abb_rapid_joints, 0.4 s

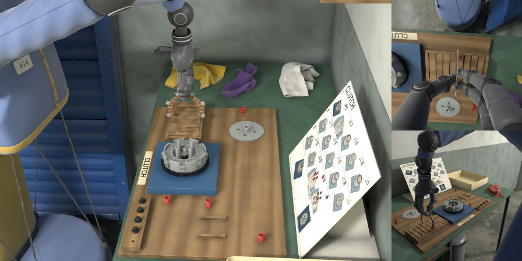R joints 119 9 -106 114 -68 21 95, 591 129 935, 0 0 -100, -19 98 0, 0, tips 0 -11 176, 15 9 178, -15 9 178. Torso joints 555. Base. Camera 1049 -1318 1805, -23 80 -56, 96 26 -3
MoveAbsJ [119.3,8.7,-106.3,114.0,-67.6,21.3,94.7], vmax, fine, tool0;
g_MoveTo 0.0;
Set_thumb [0.0,-10.6,175.7];
Set_index [15.2,9.3,177.5];
Set_middle [-15.2,9.3,177.5];
Set_torso [555.2];
Set_base [0.0,0.0,0.0];

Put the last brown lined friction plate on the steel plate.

MoveAbsJ [120.7,8.8,-106.1,113.8,-67.4,22.8,94.6], vmax, fine, tool0;
g_MoveTo 0.6;
Set_thumb [0.0,6.6,167.0];
Set_index [15.2,-4.0,171.4];
Set_middle [-15.2,-4.0,171.5];
Set_base [0.0,-0.1,0.0];
